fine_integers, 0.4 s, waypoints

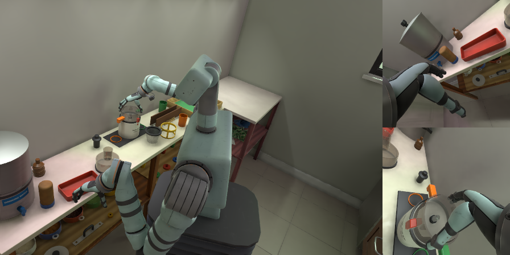R 461 -489 154, 2 -1 -100, 95 33 2, 81, tips 12 -18 99, 19 95 101, 4 94 104. L 379 141 125, 0 0 -100, -100 0 0, 81, tips 13 10 103, 18 -89 104, 3 -89 105. Base. Camera 75 776 883, 3 -86 -50, -97 -14 19
46075,-48913,15383,18085,25382,16,8060,1157,-1767,9936,1870,9543,10093,434,9406,10405,37900,14146,12455,-22209,22198,52,8060,1275,1031,10332,1781,-8901,10427,342,-8949,10526,0,0,0

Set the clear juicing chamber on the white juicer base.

46049,-49073,14953,18117,25347,73,8060,1163,-2171,9766,1904,9875,9899,440,9694,10265,37939,14027,12472,-22207,22198,63,8060,1275,1031,10332,1781,-8901,10427,342,-8949,10526,-3,-13,0
